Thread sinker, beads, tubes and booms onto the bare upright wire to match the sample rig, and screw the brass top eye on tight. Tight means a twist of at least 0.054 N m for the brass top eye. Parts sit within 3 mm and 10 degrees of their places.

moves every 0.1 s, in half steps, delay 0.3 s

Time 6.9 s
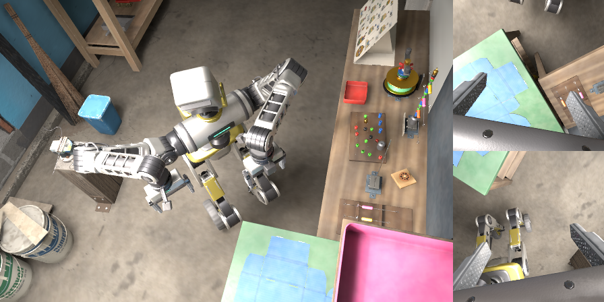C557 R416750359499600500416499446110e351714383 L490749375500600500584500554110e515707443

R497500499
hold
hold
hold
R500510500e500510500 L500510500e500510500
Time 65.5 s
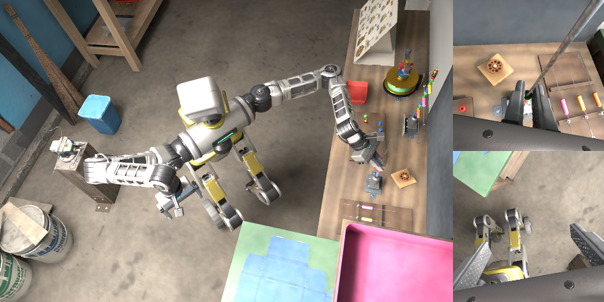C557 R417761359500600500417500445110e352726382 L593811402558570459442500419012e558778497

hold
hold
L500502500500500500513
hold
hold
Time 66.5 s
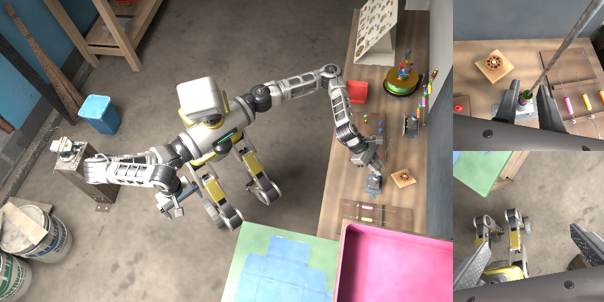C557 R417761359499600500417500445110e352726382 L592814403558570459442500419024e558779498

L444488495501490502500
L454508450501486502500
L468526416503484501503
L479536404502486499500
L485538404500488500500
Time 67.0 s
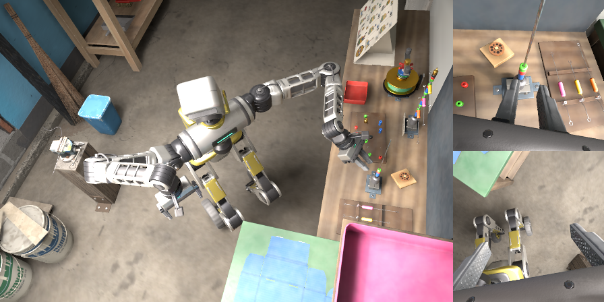C557 R417761359500600500417500445110e352726382 L579810403560571462448499415024e559778494

L486542406500490500500e493510389
L480542408500490500500e484514394
L472538408500488500500e474516391
L466534410500484500500
L465526408499478498500
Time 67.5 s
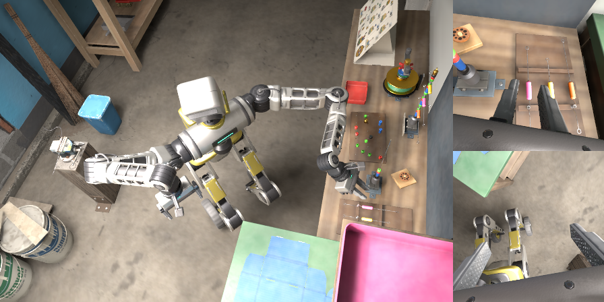C557 R417761359499600500417500445110e352726382 L574821377564571471458500409027e558783463

L472528423497478499500
L483540449497482499500
L496538474499488498500
L499520490
hold
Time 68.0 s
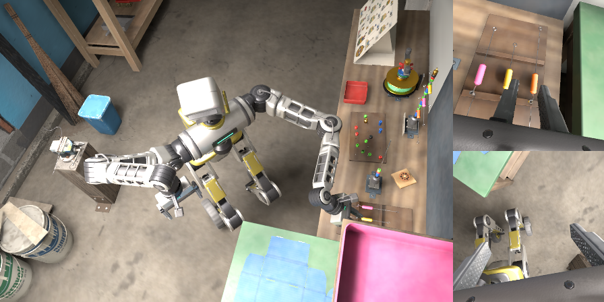C557 R417761359500600500417500445110e352727382 L567830357568571482475500403027e546787437

hold
L503500501
hold
L500502500500500500495
L498516501
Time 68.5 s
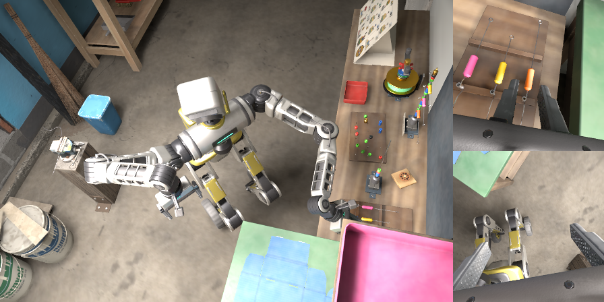C557 R417761359500600500417500445110e352727382 L567833356569570484477500403027e545789435

L498532501500502500500
L500538500
L500534500
L500520500
L500508500500500500497
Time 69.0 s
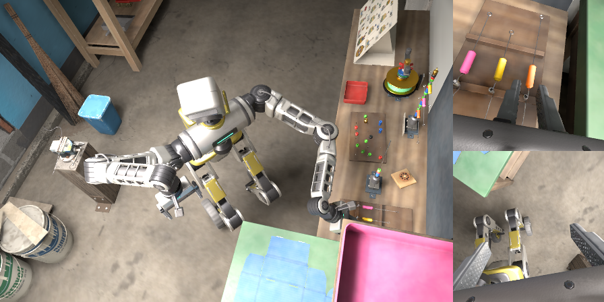C557 R417761359500600500417500445110e352727382 L566838356569570483476500403022e544791435

hold
hold
L500500500500500500495
hold
L500500500500500500495
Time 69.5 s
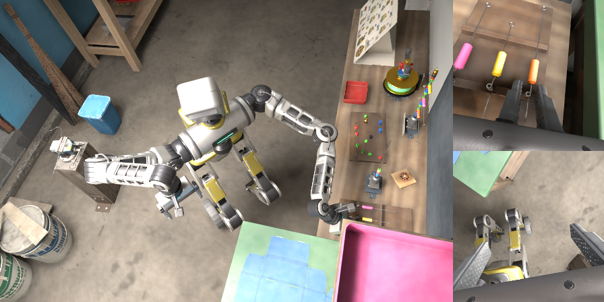C557 R417761359500600500417500445110e352727382 L566841356569570483476500403019e544792435

hold
L500500500500500500497
hold
hold
hold
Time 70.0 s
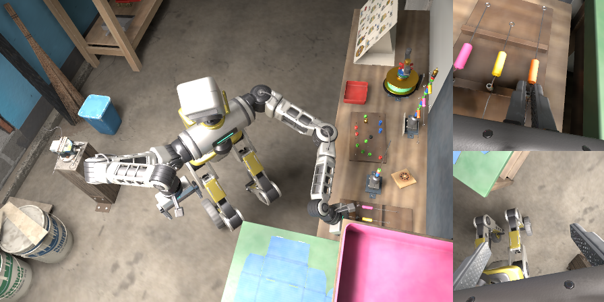C557 R417761359500600500417500445110e352727382 L566841356569570483476500403008e544792435

L500484500
L501466502500502500500
L501446508499512496500
L503432516497522492500
L503420528496530493500
L502412539496534493500
L501412548497536491500
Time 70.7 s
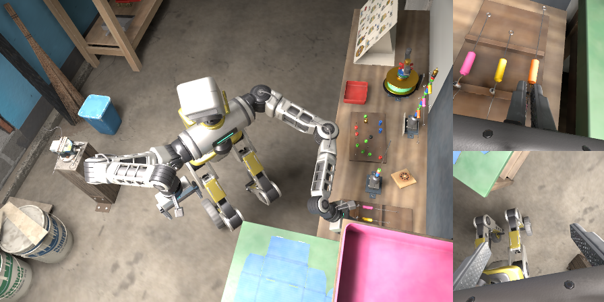C557 R417761359500600500417500445110e352727382 L566832357569569479470500405008e548788440

L500412551497538492500
L499412553496538495500e528462598
L499410553497538497500e519462603
L499410555497538497500e511466604
L500410557497538499500
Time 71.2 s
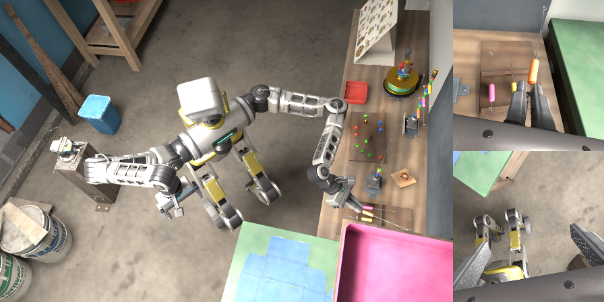C557 R417761359500600500417500445110e352726382 L567809368563563454441500419008e559778464

L500408557497538499500
L502408558500538500500
L507410559502538499500
L514412561503538501500
L518414561503540501500
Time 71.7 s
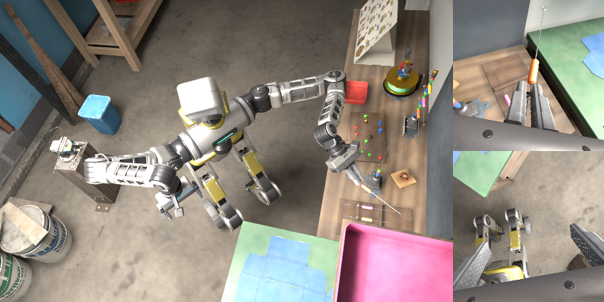C557 R417761359500600500417500445110e352727382 L566785384544560434417500445008e559772489

L525418561505540503500
L535424562507538502500
L548434562509538501500
L566450558511538501500
L575470547511534501500
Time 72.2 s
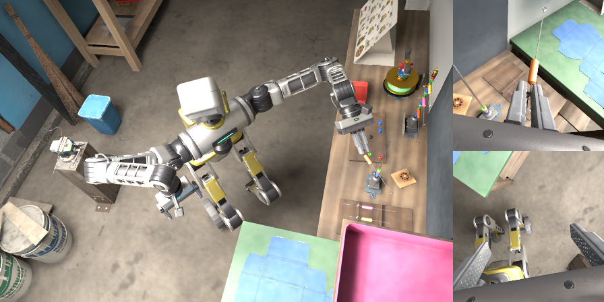C557 R417761359500600500417500445110e352727382 L572762400518563424403500477008e557770500

L561498520510526499500
L540520495510518499500
L523522486
L512514492504502499500
hold
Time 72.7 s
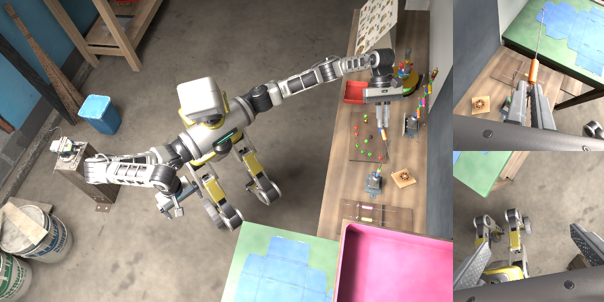C557 R417761359500600500417500445110e352727382 L587753411495569428400500507008e558765491

L501502497
hold
hold
hold
L503502484e500492494
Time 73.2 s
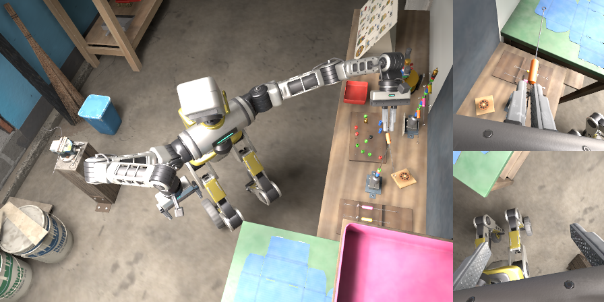C557 R417761359500600500417500445110e352727382 L590756410494571430400500509008e558765489

L507502470
L506502466
L505502471
L504502480
L503500489
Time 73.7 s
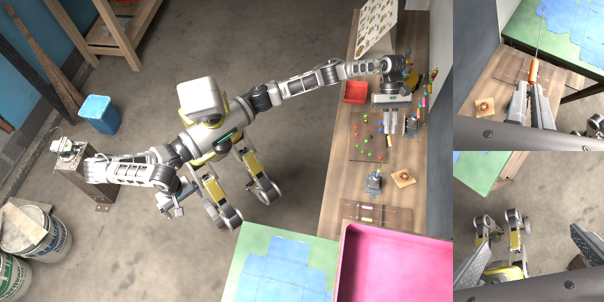C557 R417761359500600500417500445110e352726382 L590756405494571430400500509008e559763486

L503500495
hold
hold
hold
L498504501
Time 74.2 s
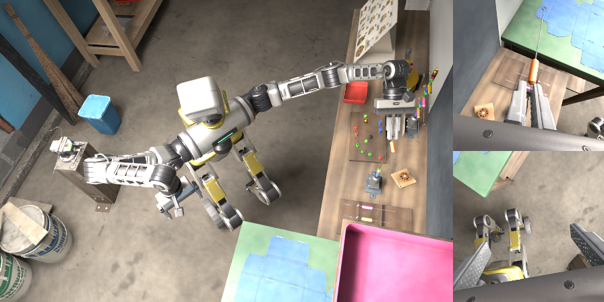C557 R417761359500600500417500445110e352726382 L591757402494571430400500509008e559763484

L498506501
L501510502
L501514502
L500510500
hold
hold
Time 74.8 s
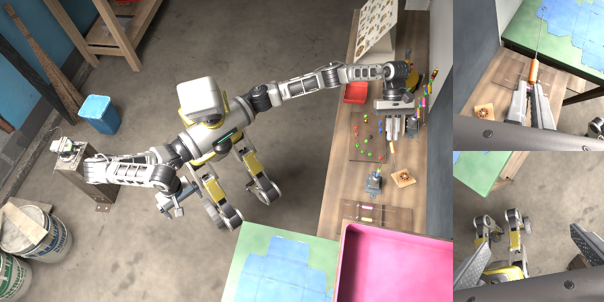C557 R417761359500600500417500445110e352726382 L591758402494571430400500509008e559764485

L500514500
L500530500500502500500
L500548500500504500500
L500558500498506501500
L501572502500508500500
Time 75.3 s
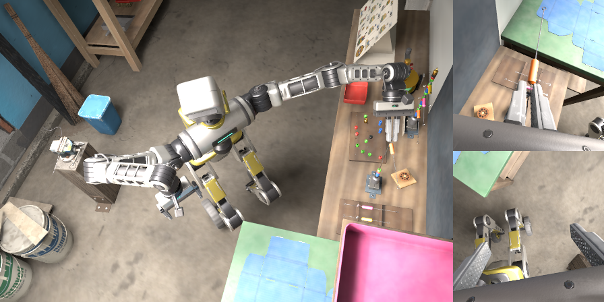C557 R417761359500600500417500445110e352726382 L591761402494571430400500509008e559766486

L501580502500510500500
L500584500500510500500
L500586500500510500500
L498586501500510500500
L501584502500510500500
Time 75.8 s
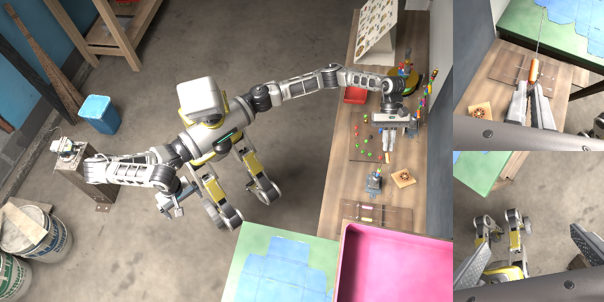C557 R417761359500600500417500445110e352726382 L591779402489571430401500516008e559774493

L500580500500510500500
L500576500500508500500
L501564502500506500500
L501550502500506500500
L500530500
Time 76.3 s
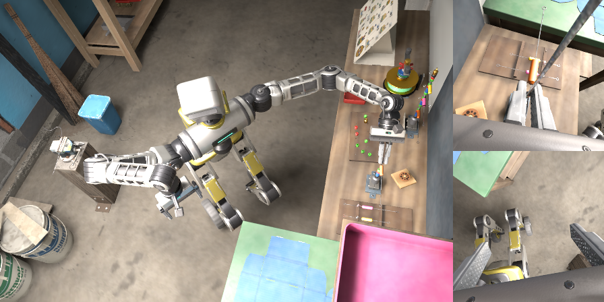C557 R417761359500600500417500445110e352726382 L591801402482571431403500525008e558780496

L500514500
L500504500
hold
hold
L500502500502500499512
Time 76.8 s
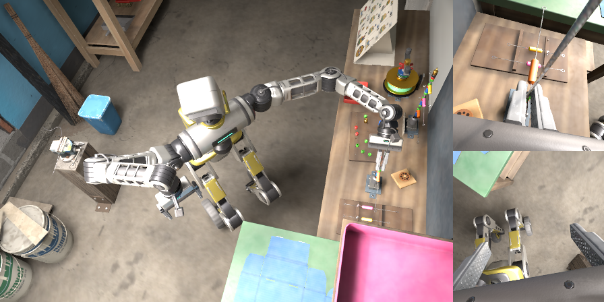C557 R417761359500600500417500445110e352726382 L591811402480570432404500528008e558781496

hold
hold
L500498500
L504494511
L509486535
L515476558498496501500
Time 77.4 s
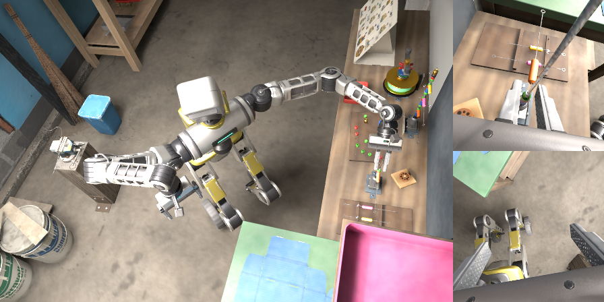C557 R417761359500600500417500445110e352726382 L591811402480571432404500528020e558781496

L519468571498488501500
L519458578500476500503
L516448579501468502500
L512444574500462500500
L508450563500460500500
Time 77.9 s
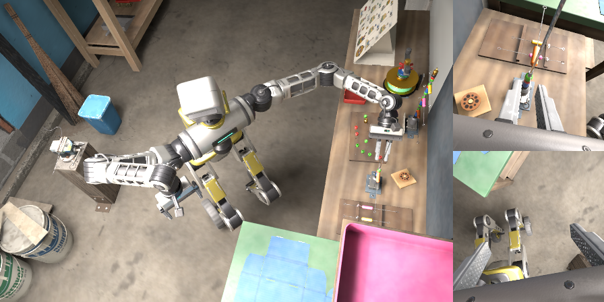C557 R417761359500600500417500445110e352726382 L594805415485570431402500522020e554778508

L506464549500460500503
L503482535500462500500e473496540
L499508522501460502500e474500536
L496536512501460502500e475498532
L492560507502460499500e476496529
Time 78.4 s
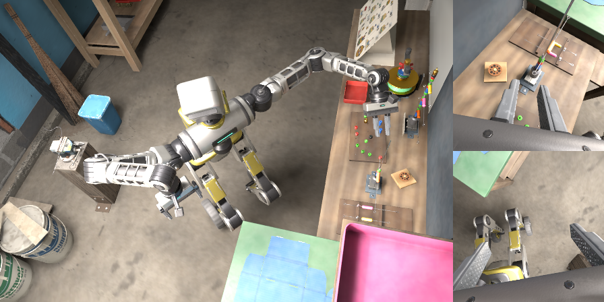C557 R417761359500600500417500445110e352726382 L597793431510570430401500486026e546775523

L488578508502460499500e475492527
L482582510500460500500
L478586516498460501500
L478584518498460501500
L480584521500460500500
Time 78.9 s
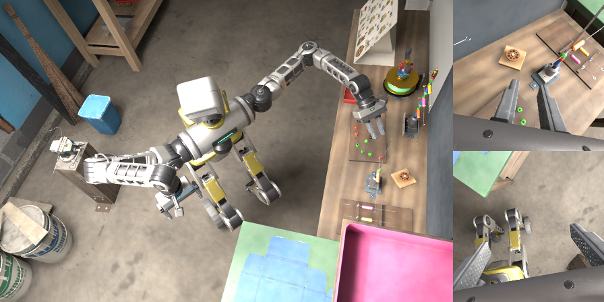C557 R417761359499600500417500445110e352726382 L595807435535571439413501451026e539773531

L484578520500464500500
L488570515498470501500
L492548509498478501500
L497522505
hold
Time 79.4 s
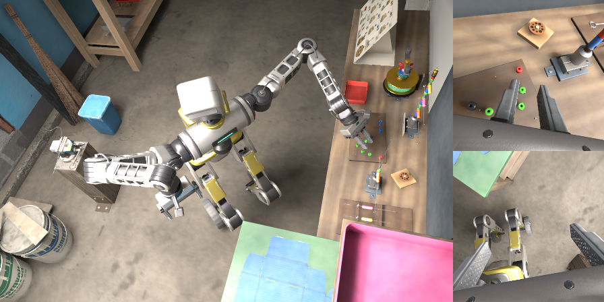C557 R417761359500600500417500445110e352726382 L590829439553571453434500425026e539772531

hold
hold
L500516500
L500530500502500499500
L500536500
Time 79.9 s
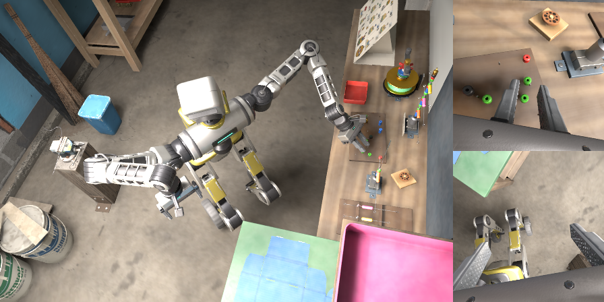C557 R417761359500600500417500445110e352726382 L589833440556571457440500420026e540773530

L501530502
L500520500
L500508500
hold
hold
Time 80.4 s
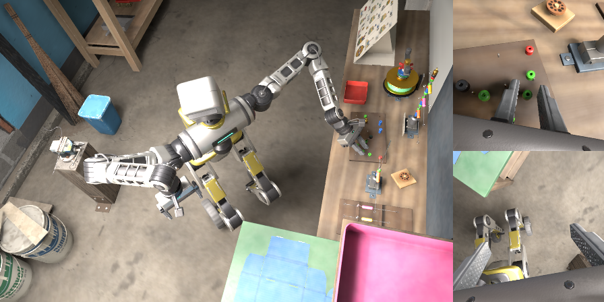C557 R417761359500600500417500445110e352726382 L589840440556571457440500420026e542774528

L500500500500500500496
hold
L500500500500500500496
hold
L500500500500500500496
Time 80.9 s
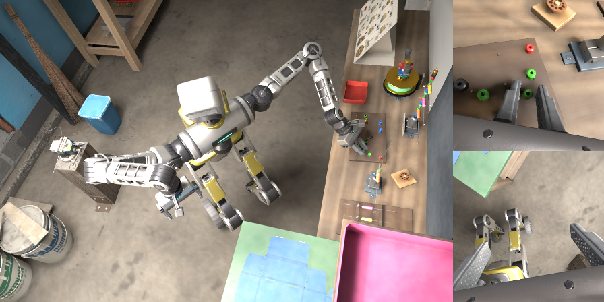C557 R417761359500600500417500445110e352726382 L589841440557571457440500420022e542774528

hold
L500500500500500500496
hold
L500500500500500500497
hold
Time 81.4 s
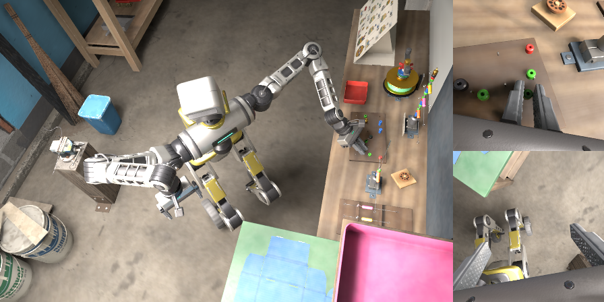C557 R417761359500600500417500445110e352726382 L589841440556571457439500420011e542774528

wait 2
L500484500
L499466498
L501444489500496500500
L501428477500494500500
L501414460500494500500
L499406448500494500500
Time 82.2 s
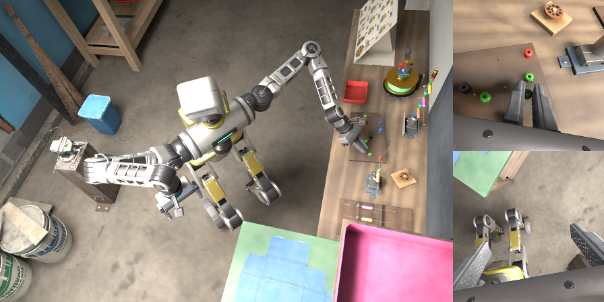C557 R417761359500600500417500445110e352726382 L589834440557571458440500420011e541773529

L499402446499492498500
L499402448
L498400450499494498500
L495398453
L495394460499496498500
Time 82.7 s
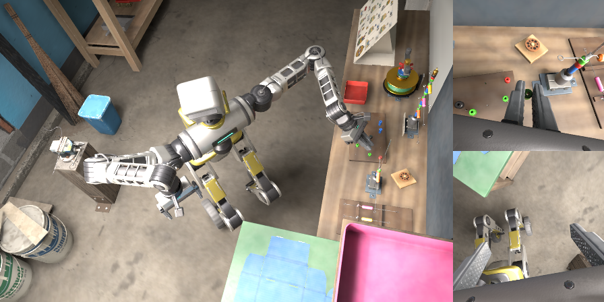C557 R417761359500600500417500445110e352726382 L589809427560570461445500416011e548776520

L495392466e527488434
L493392473e523480437
L493390479e519472437
L492390484e515468442
L494392483497502499500e510460440
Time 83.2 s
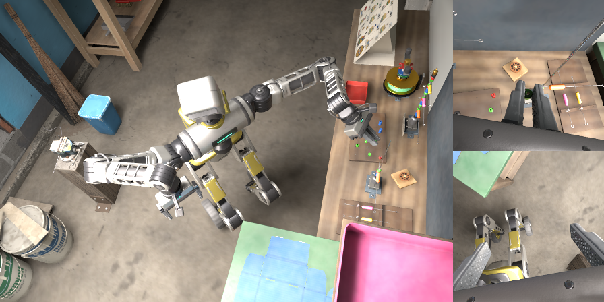C557 R417761359499600500417500445110e352726382 L587781417561570462447500415011e556774502

L504408469500506500500e508464434
L518434452503510501500
L529472446501508502500
L534502455500504500500
L527512472
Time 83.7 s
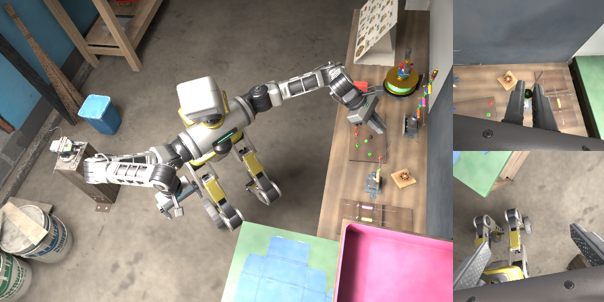C557 R417761359499600500417500445110e352726382 L588755409559570460444500417011e559765485

L514506485500500500500
hold
hold
hold
L501508502
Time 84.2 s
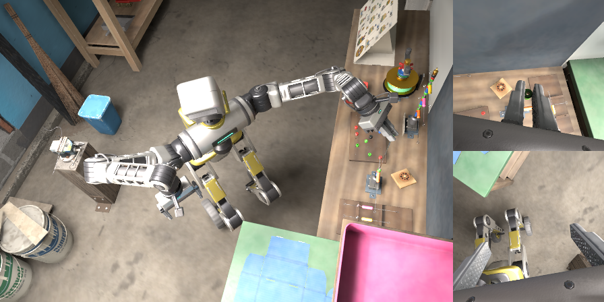C557 R417761359500600500417500445110e352726382 L593756402558571460442500418011e559764479

L501514502
L501516502
L500516500
L500526500
L500540500
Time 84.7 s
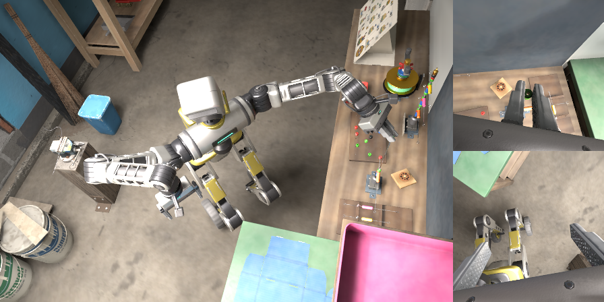C557 R417761359500600500417500445110e352726382 L593758403558571459442500418011e559765481

L500560500
L500576500
L500586500
L500590500
L500590500
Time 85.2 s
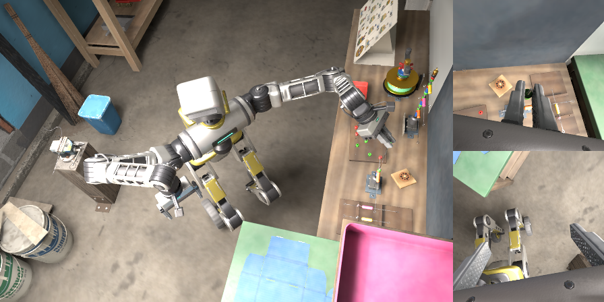C557 R417761359500600500417500445110e352726382 L593771403558571459442500418011e560771486

L500590500
L500590500
L500584500
L500570500
L500554500
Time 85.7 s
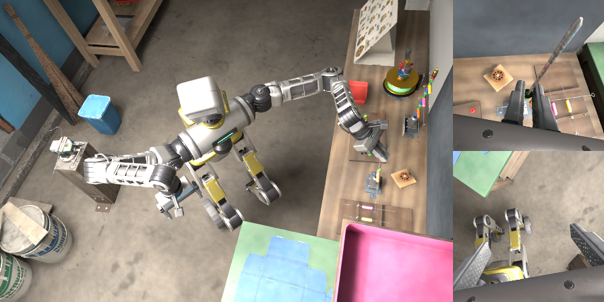C557 R417761359500600500417500445110e352726382 L593795403558571459442500418011e559778494

L500532500
L500514500
hold
hold
L500502500500500500514
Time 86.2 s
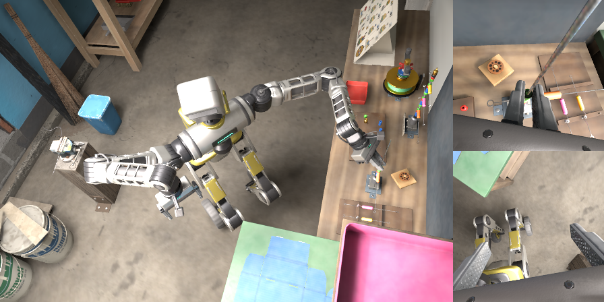C557 R417761359500600500417500445110e352726382 L593807403558571459442500418011e558781496

hold
hold
hold
L497498503
L482492515
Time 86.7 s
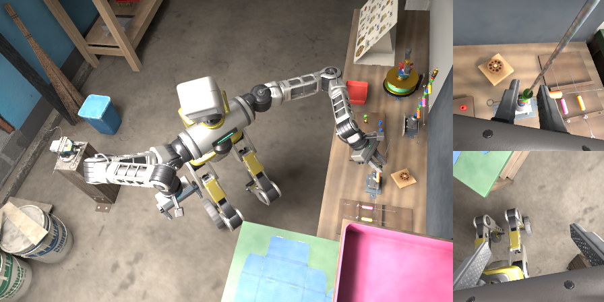C557 R417761359500600500417500445110e352726382 L593808403558571459442500418025e558781496

L465484527
L453478541
L457480554
L485496575500498500500
L515514590500496500500
L537528593
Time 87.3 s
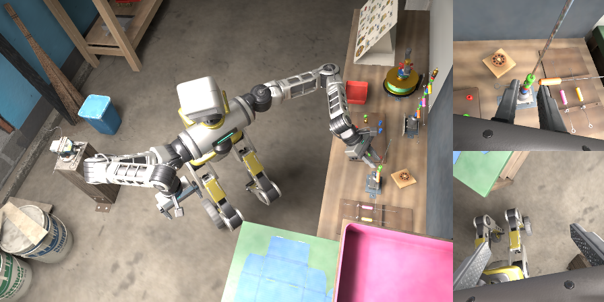C557 R417761359500600500417500445110e352726382 L585804409558570459442500418025e556779504

L545538591500498500500e447480583
L547544590e444484573
L547544590e445486563
L543540591
L540536594501500502500
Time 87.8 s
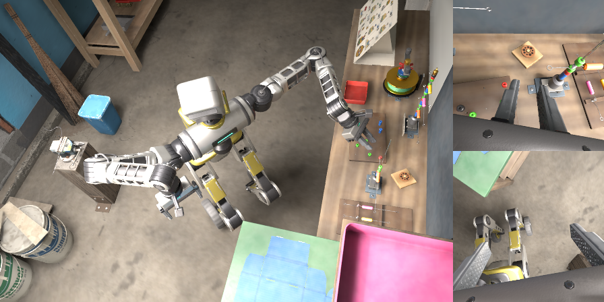C557 R417761359500600500417500445110e352726382 L591810433559570460444500417025e543774527

L540530596
L544526595
L551528591
L553532584e483498512
L542542564
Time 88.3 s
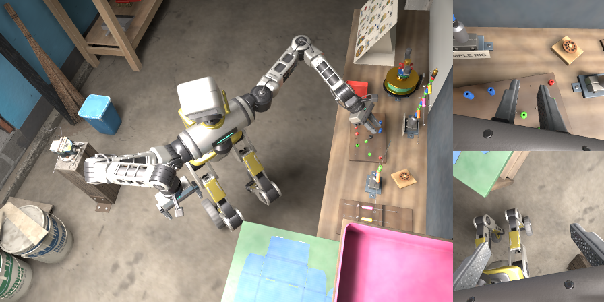C557 R417761359500600500417500445110e352727382 L603820457559571460444500417025e530769539

L528544539
L514530516
hold
L500502500
hold
